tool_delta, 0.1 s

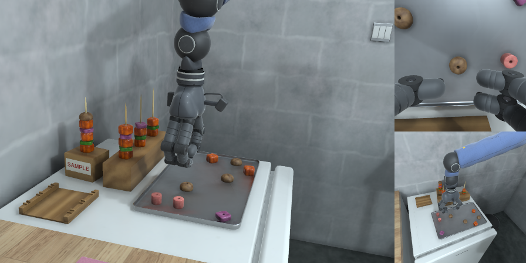R -6 340 835, 0 100 0, -36 0 -93, 33, tips 0 -29 159, 15 27 160, -15 27 160. Base. Camera 419, 2 31 95, 100 -6 0

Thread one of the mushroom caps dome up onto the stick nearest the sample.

R505499530500500500501t500500500i500500500m500500500 B500500500
